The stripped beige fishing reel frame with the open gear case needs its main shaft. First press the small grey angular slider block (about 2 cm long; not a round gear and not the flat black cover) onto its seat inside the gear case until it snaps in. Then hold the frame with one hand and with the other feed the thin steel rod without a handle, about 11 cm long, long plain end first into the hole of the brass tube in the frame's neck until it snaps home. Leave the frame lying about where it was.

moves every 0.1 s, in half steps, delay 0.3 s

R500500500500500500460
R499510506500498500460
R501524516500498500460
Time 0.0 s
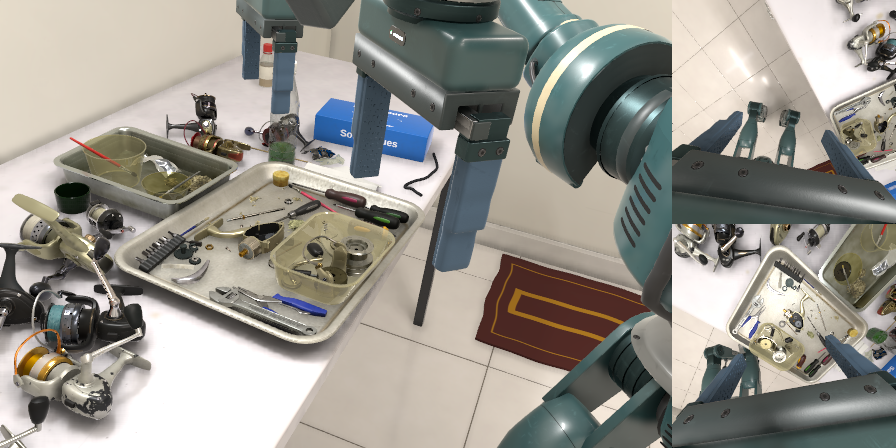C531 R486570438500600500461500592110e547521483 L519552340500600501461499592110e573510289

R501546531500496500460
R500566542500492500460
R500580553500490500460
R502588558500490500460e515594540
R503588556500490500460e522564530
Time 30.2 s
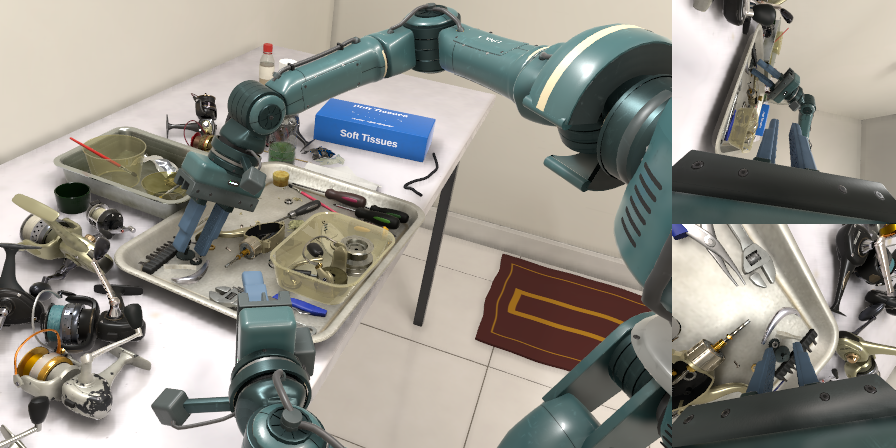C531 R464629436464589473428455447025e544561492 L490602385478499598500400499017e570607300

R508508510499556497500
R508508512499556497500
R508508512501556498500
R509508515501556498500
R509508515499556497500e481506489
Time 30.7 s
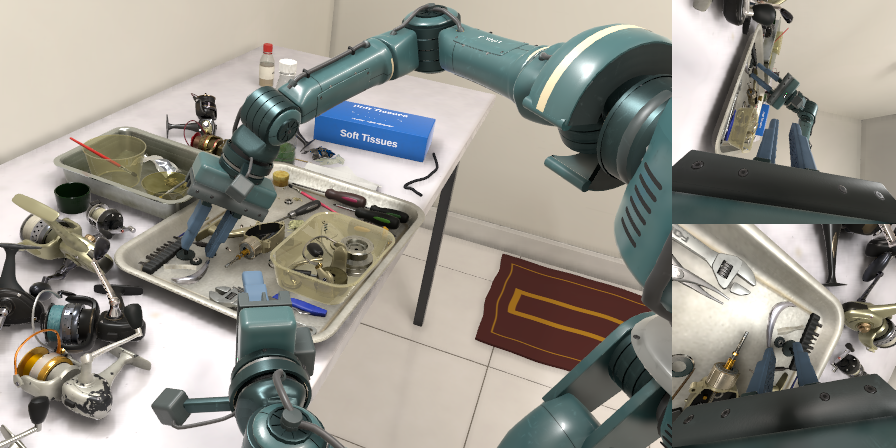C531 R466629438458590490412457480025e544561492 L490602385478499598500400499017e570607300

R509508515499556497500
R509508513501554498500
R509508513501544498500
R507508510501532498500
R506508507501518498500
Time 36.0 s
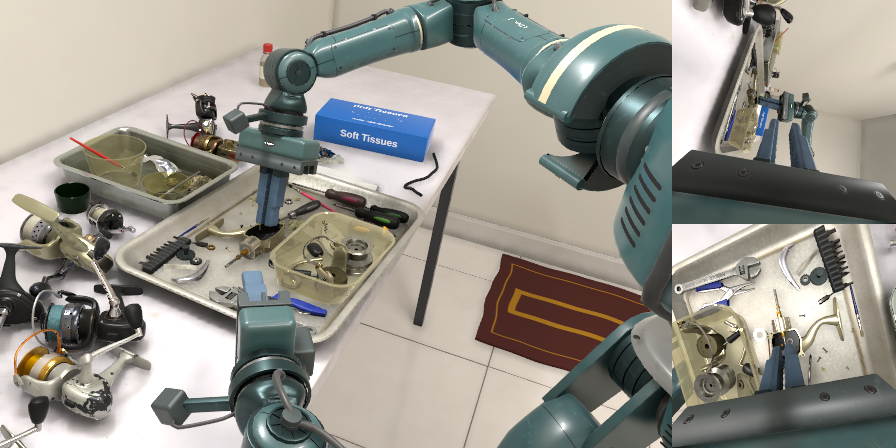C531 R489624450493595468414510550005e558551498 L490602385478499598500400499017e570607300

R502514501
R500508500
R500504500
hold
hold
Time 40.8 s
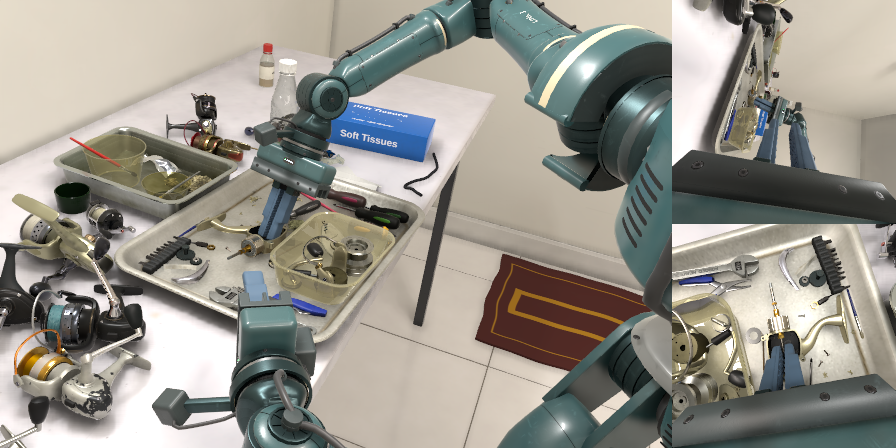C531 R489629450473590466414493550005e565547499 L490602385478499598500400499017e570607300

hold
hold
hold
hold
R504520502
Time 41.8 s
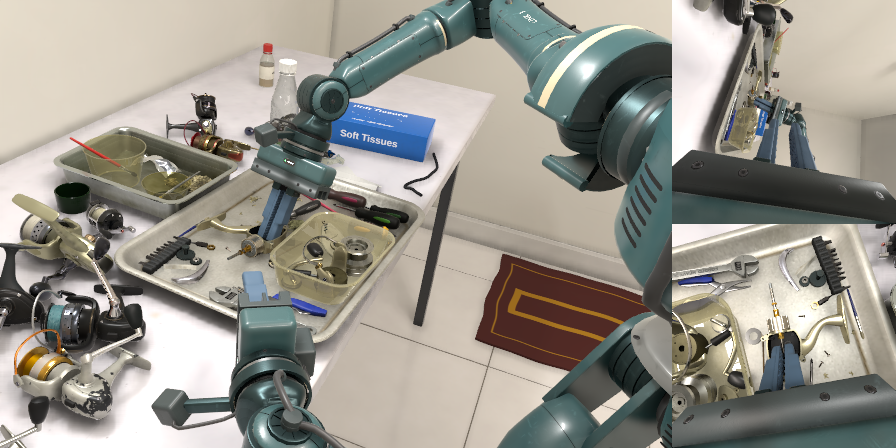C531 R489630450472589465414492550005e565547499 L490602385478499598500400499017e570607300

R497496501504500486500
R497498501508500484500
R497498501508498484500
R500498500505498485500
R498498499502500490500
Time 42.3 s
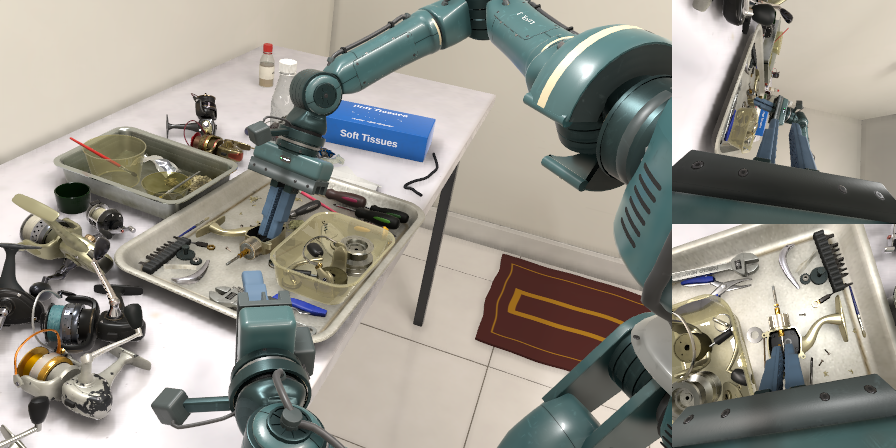C531 R490629450479592467413498550005e564548499 L490602385478499598500400499017e570607300

hold
hold
hold
hold
R499500502500500500510
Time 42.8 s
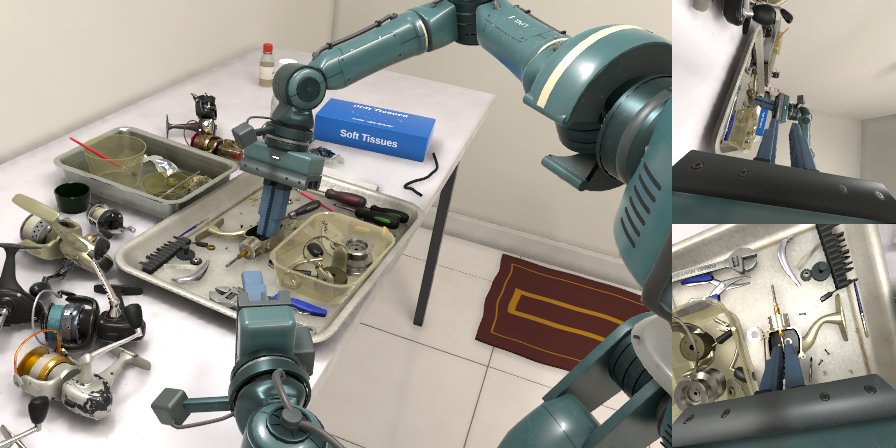C531 R489628450487595470413504549005e559550498 L490602385478499598500400499017e570607300

R499500502500500500504
hold
R501500498
hold
hold
hold
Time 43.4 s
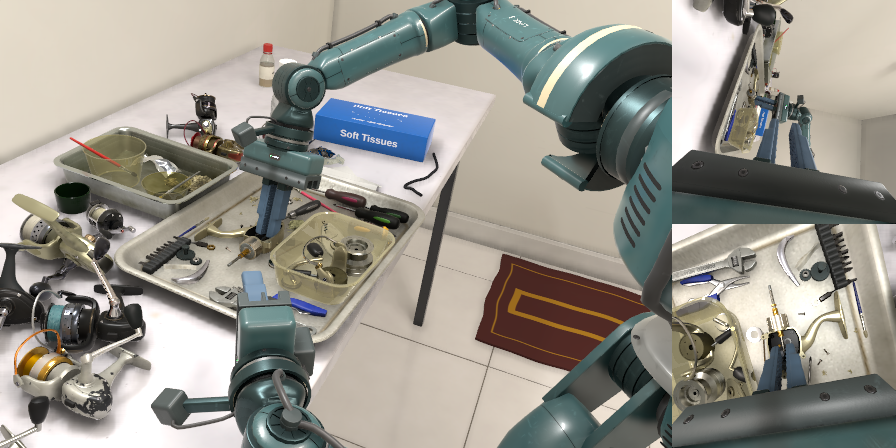C531 R489628450487595470413504549008e559550498 L490602385478499598500400499017e570607300

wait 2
R499488502
R497474501
R497464497503500497500
R493466490510498493500
R485482475526496481500
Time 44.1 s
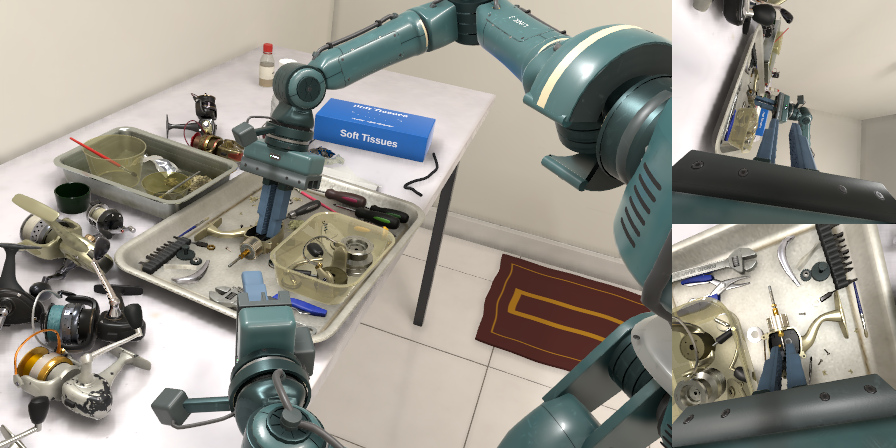C531 R489628450487595470413504549008e560550498 L490602385478499598500400499017e570607300

R478502466540494470532
R479510464539494472500
R485506475529496480500
R494500489516498490500
R497500497506500496500
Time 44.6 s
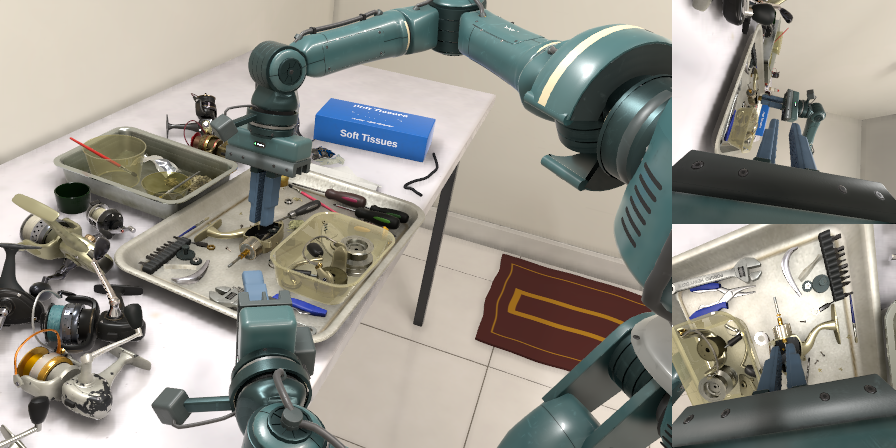C531 R486622446500599486412507548009e549557494 L490602385478499598500400499017e570607300

hold
hold
hold
hold
hold
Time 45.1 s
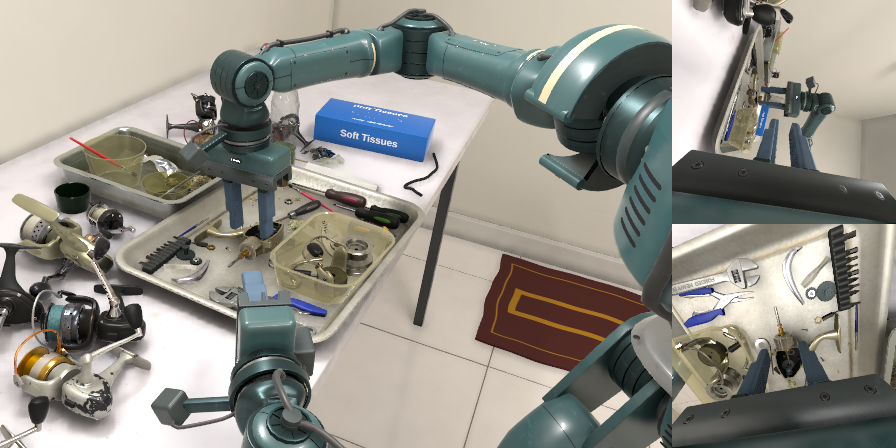C531 R484623443510600499412509548040e538563488 L490602385478499598500400499017e570607300

hold
R500514496
R499526493
R501532494
R501528498
R503526499
R503524499
hold
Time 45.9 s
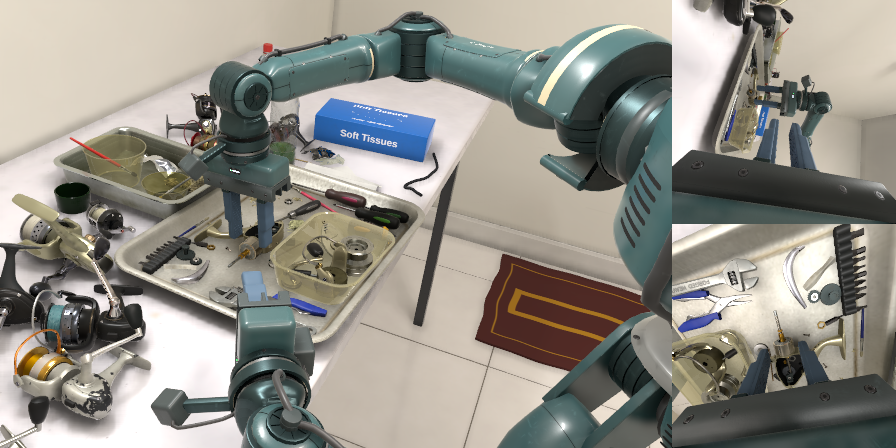C531 R484627442510600499413509548040e538564488 L490602385478499598500400499017e570607300

R500504500
hold
R500500500500500500460
hold
hold
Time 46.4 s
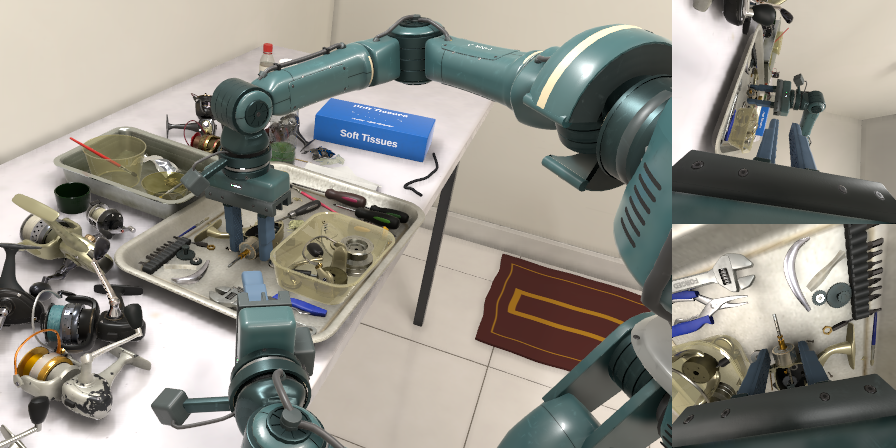C531 R485631442510600499412509548040e538565488 L490602385478499598500400499017e570607300

hold
hold
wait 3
R500482500
R500462500
R498442499500498500500
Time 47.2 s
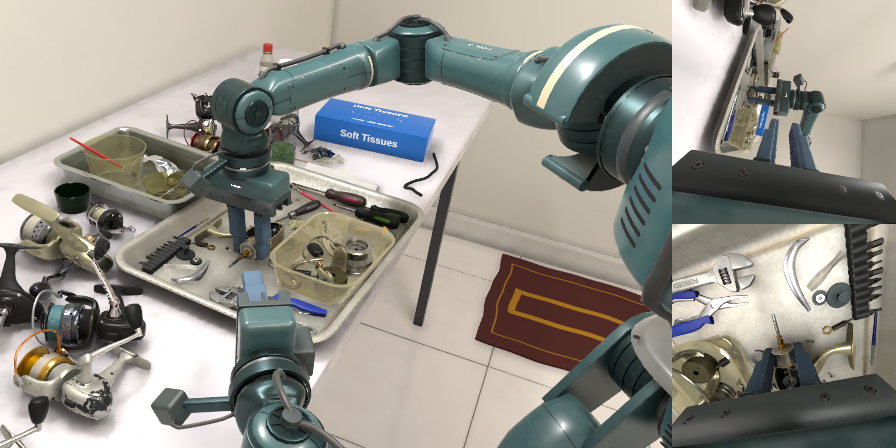C531 R485631442510600499413509548028e538565488 L490602385478499598500400499017e570607300

R501434494500494500500
R501436474499482502500
R500446452500470504500
R499460431499458506500e464504473
R498470422497450505500
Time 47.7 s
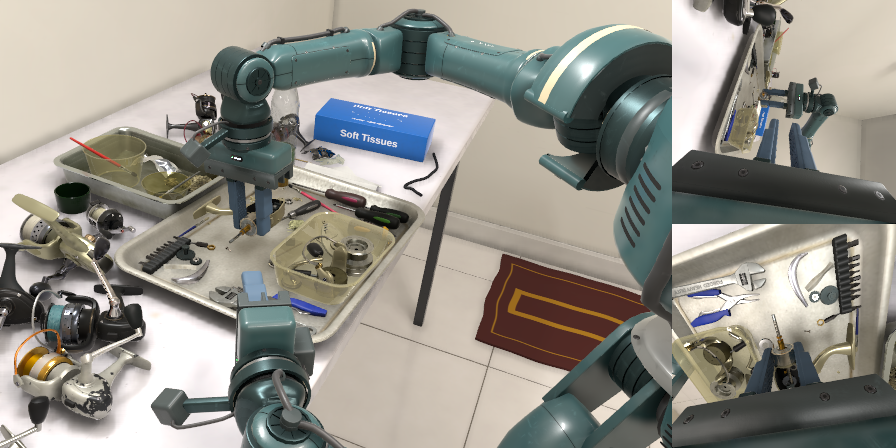C531 R485619441509600499411509545028e538563488 L490602385478499598500400499017e570607300

R499476420497446505500
R499478420497448505500
R500478423497452507500
R501480430497458505500
R504484444498472504500
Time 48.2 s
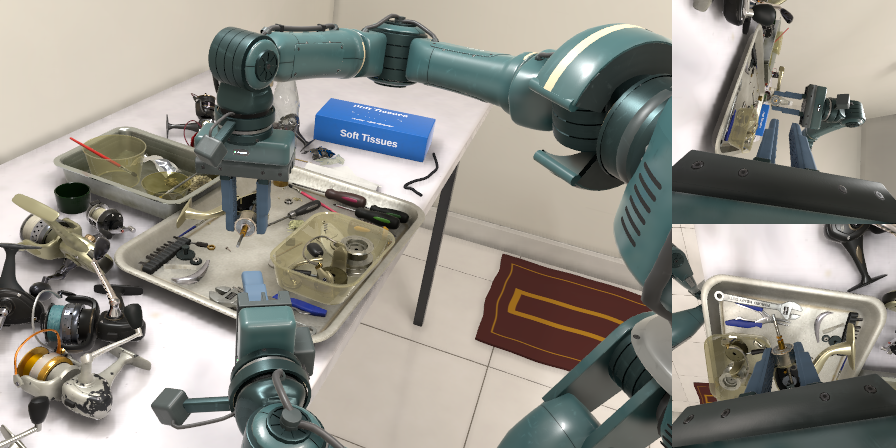C531 R484610422505600501400505505028e529565481 L490602385478499598500400499017e570607300

R505490456499484502500
R504492467
R505494474
R504496486500500500500
R503500495
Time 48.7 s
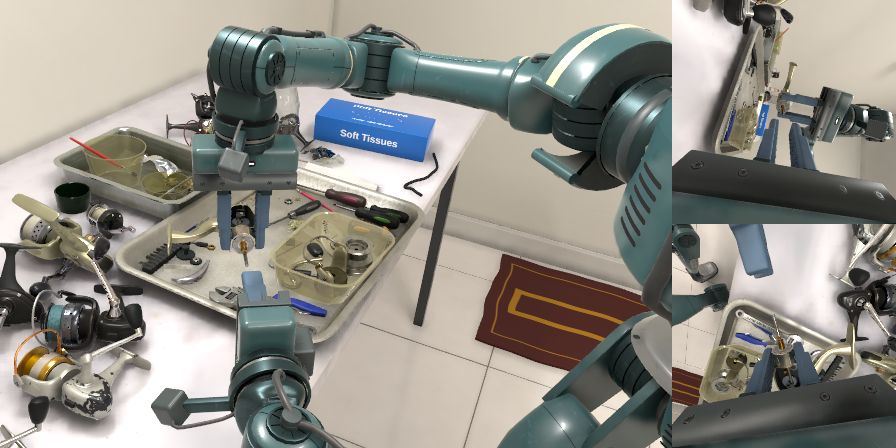C531 R485606407501600500403501477028e521567471 L490602385478499598500400499017e570607300

R500500500
hold
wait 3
L499500513500500500497
L496502522499500502500
L495502531
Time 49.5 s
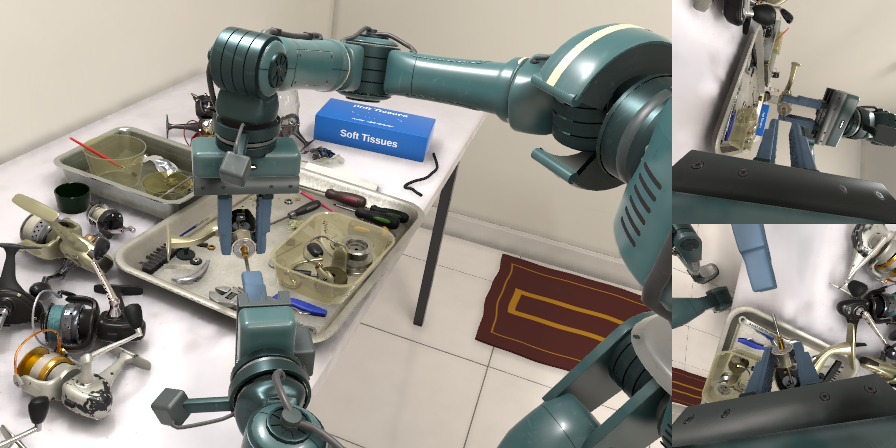C531 R485606404501600500403501477028e519568469 L490602385478499598500400499017e570607300

L496500529
L494500528
L493500525e495502526
L494500523e496504527
L495500520e498502523
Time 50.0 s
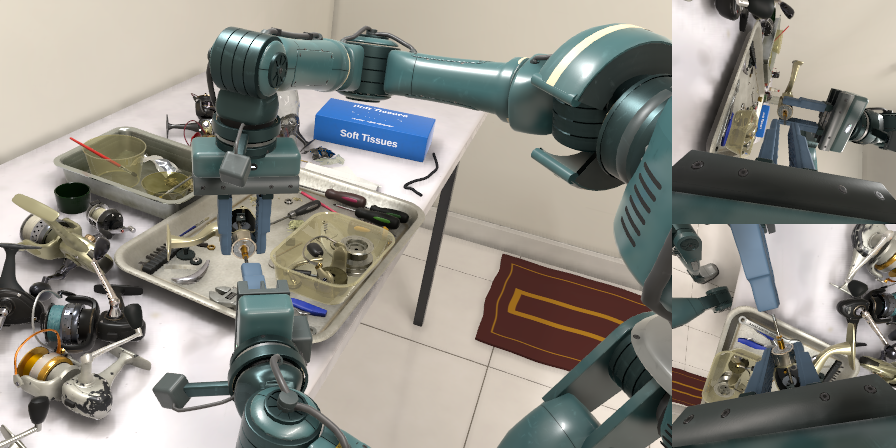C531 R485606404501600500403501477028e519568469 L489602390478500598501400500014e569606304

L497500512
hold
hold
L500500500500500500487
hold
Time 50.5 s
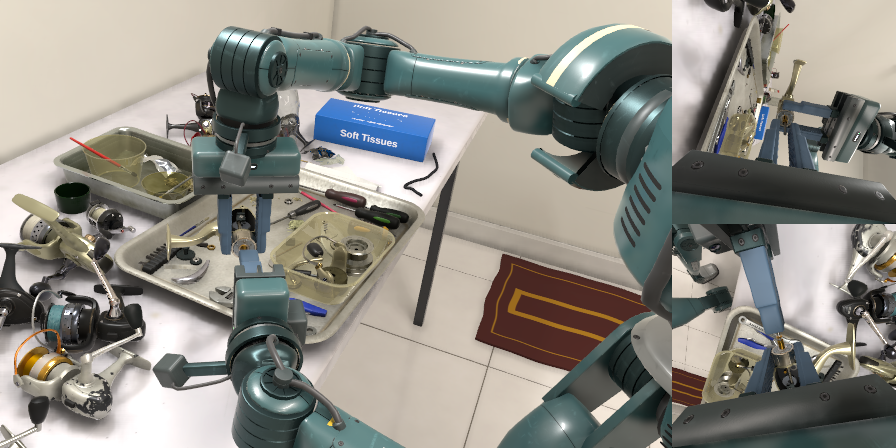C531 R485606404501600500403501477028e519568469 L487602395478499598501400500014e567606310

hold
hold
hold
hold
L501500503
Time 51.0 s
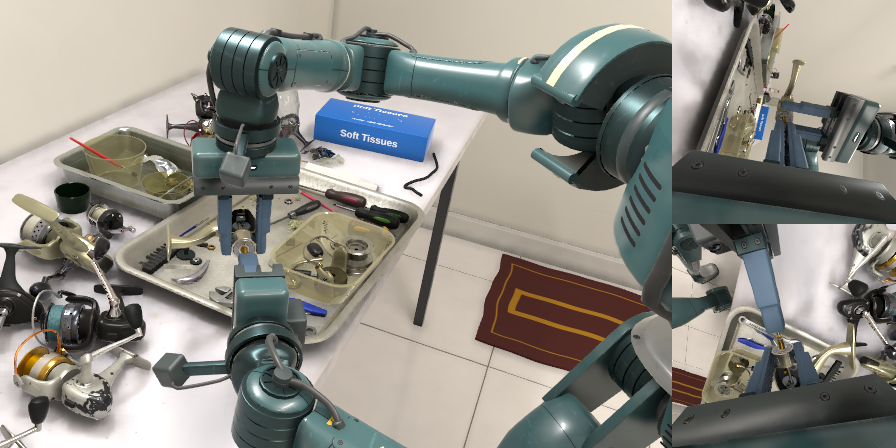C531 R485606404501600500403501477028e519568469 L487602395478499598501400499003e567606310

L500500504
L499500506
L498500508
hold
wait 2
L499500506
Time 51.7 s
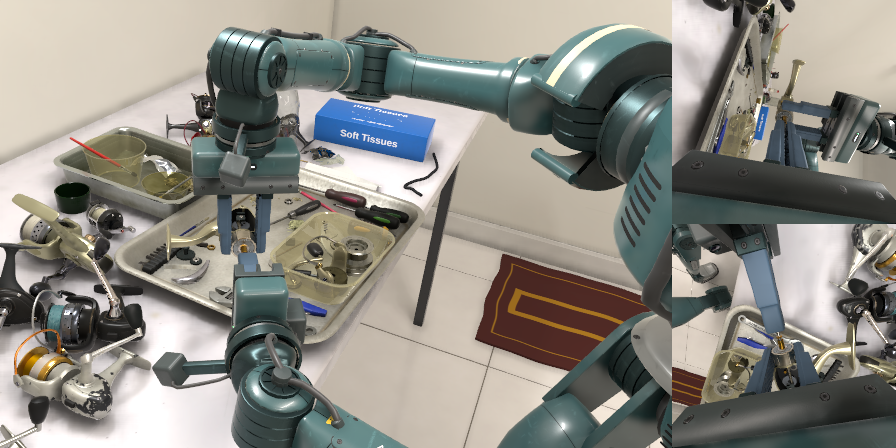C531 R485606405501600500403501477028e519568469 L487602396478499598501400499003e567606310

L498500508
L499500511
L499500513
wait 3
L501500507
L501500503
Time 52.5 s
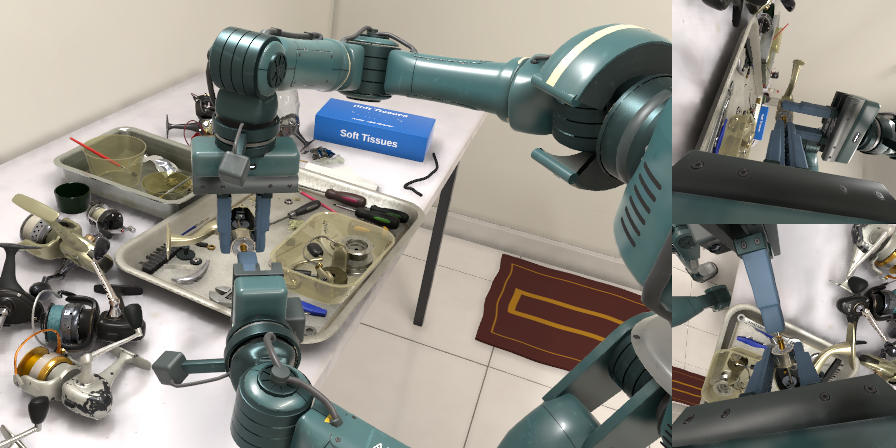C531 R485606405501600501403501478028e519568469 L487602396478499598501400499003e567606311

L502500501
L503500499
L502500496
L503500495
hold
hold
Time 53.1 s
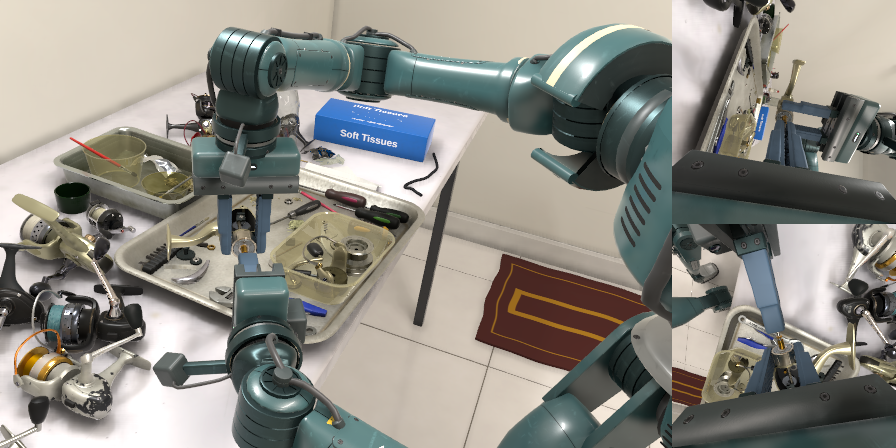C531 R485606404501600500403501477028e519568469 L487602396478499598501400499003e567607310

hold
hold
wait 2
L498500504
L499500506
L499500506
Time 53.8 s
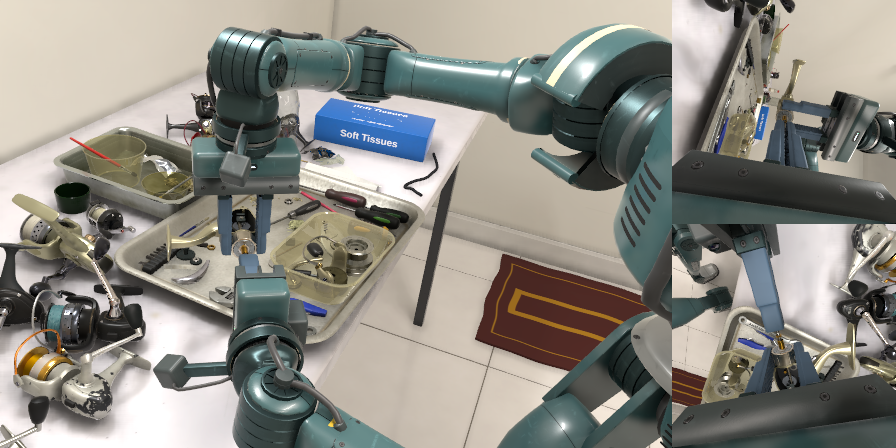C531 R485606404501600500403501477028e519568469 L488602395478499598501400500003e568607309

L499500506
L499500506
L499500506
hold
hold
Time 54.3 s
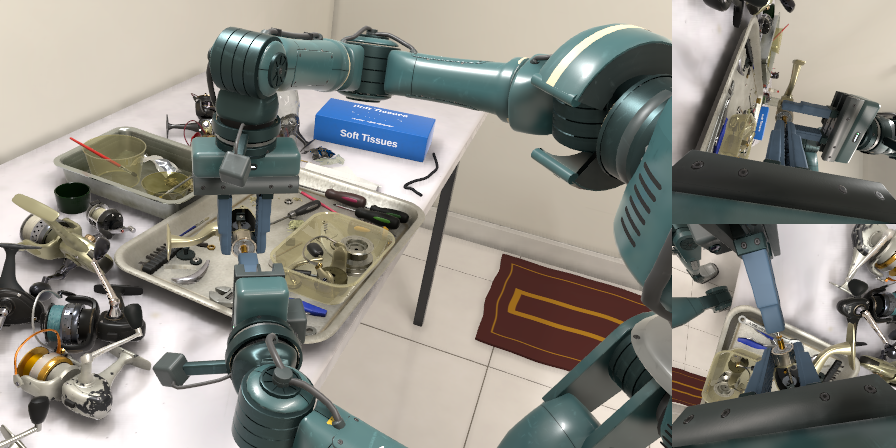C531 R485606405501600500403501477028e519568469 L487602396478499598501400499003e567606310

L501500503
L503500499
L503500497
L503500495
hold
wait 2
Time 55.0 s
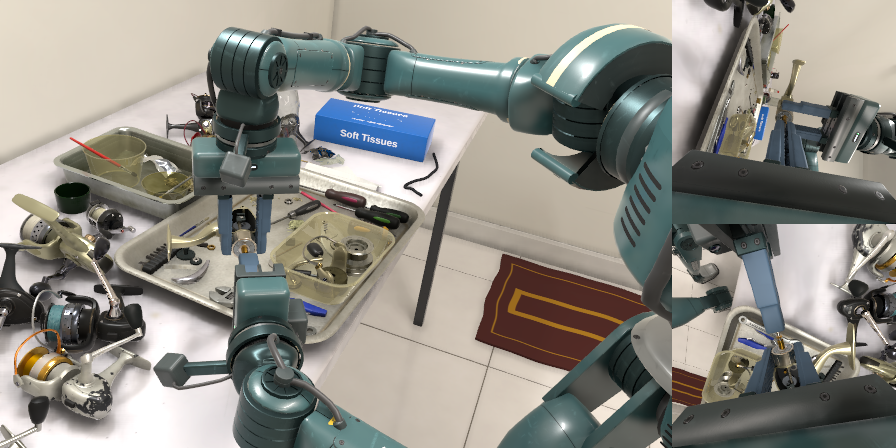C531 R486606404501600500403501477028e519568469 L487602395478499597501400500003e567607310

hold
hold
L501500498
L502500496
hold
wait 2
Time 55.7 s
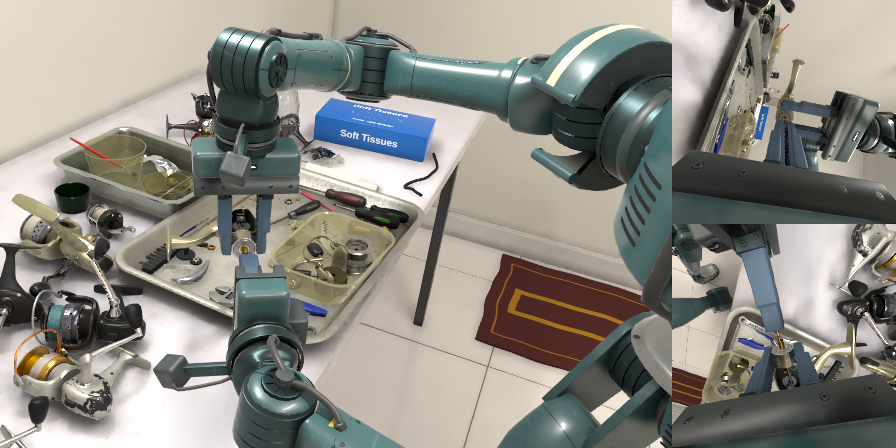C531 R485606404501600500403501477028e519568469 L488602395478499598501400500003e568607309

hold
hold
L501502498500500500514
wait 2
L500498500
hold
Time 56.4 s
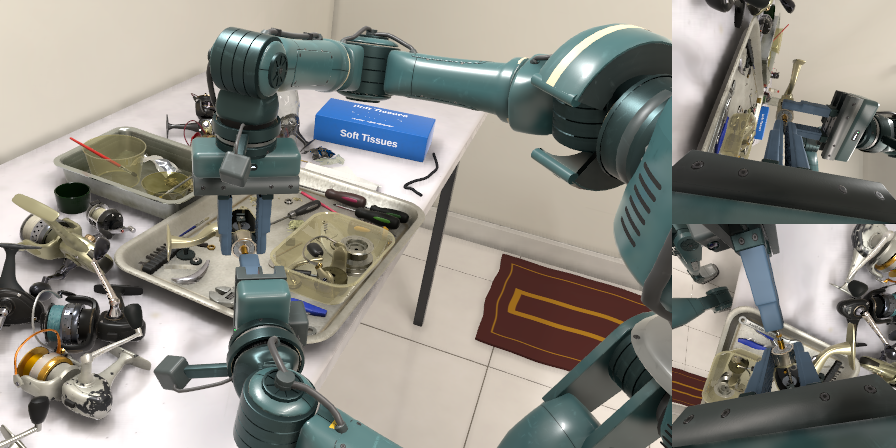C531 R485606404501600500403501477028e519568469 L488602395478499597501400500010e568607309

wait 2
R496500514 L503500488
R493500530500502500500 L505500474
R494504546500512500500 L509500460
R496510556501524498500 L512500455
R499518565503536495500 L509500460
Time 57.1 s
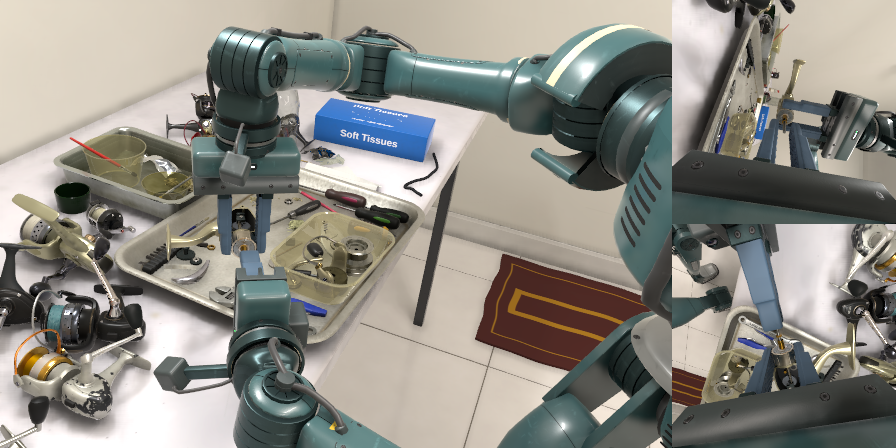C531 R485606405501600500403501477028e519568469 L488602394478499598501400500017e568607308

R499522574503544493500 L506500472
R499524579503550495500
R501524580503552495500 L502500496
R502526578503550495500
R500528572503548495500
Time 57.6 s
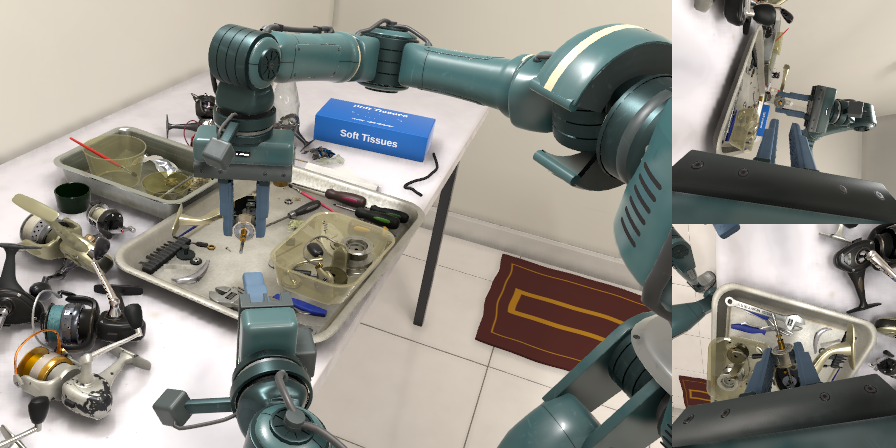C531 R484609420504600500400504501028e527566479 L490602384478500597501400500017e571609301

R500536557503536495500
R500546538502524496500
R501556518501512498500
R499556506
R500544500
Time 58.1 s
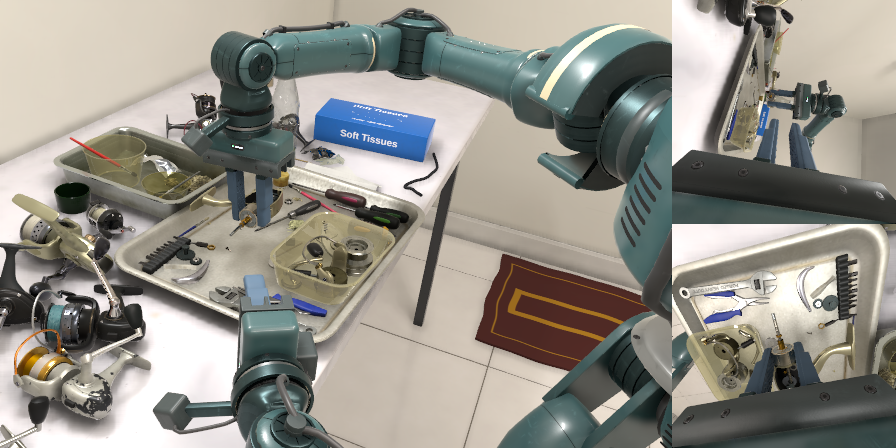C531 R484617439509600499410509542028e537563487 L490602384478499598501400500017e571609301

R501532498
R500522500
R500514500
R500506500
R500502500500500500512
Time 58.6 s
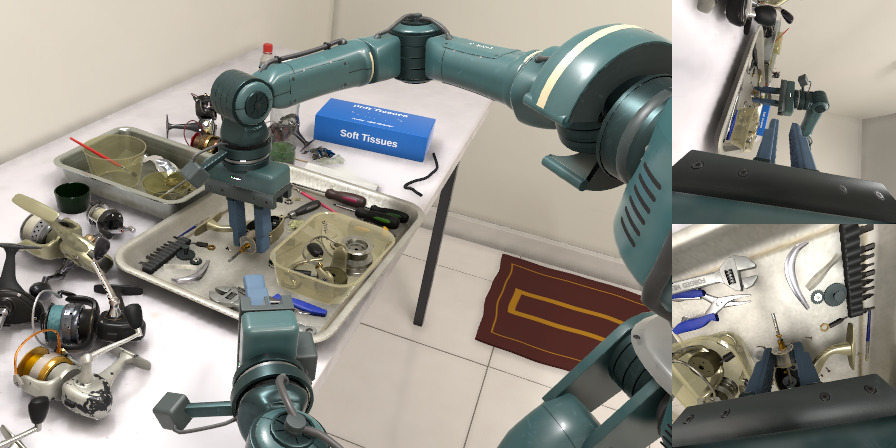C531 R485629442510600499412509547028e538565488 L490602384478499598501400500017e571609301

hold
hold
hold
hold
hold
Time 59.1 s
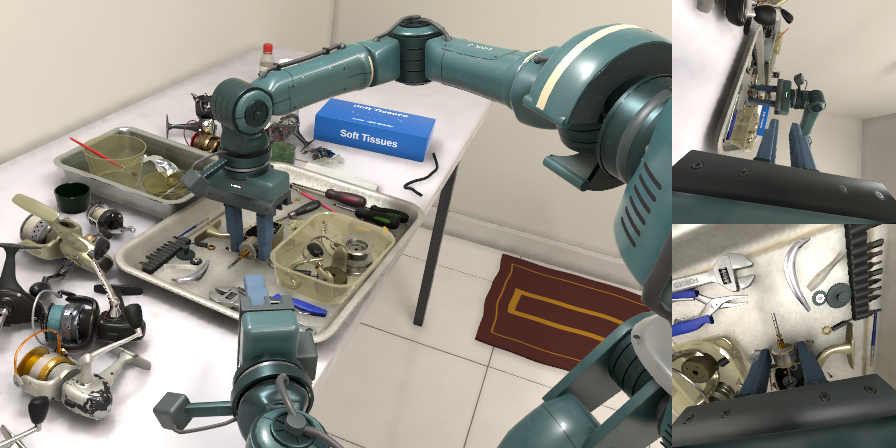C531 R485631442510600499412509547040e538565488 L490602384478499598501400500017e571609301

R500484500
R500470500
R506458507
R516460514503500499500
R528472526505500498500
R535488534506500496480
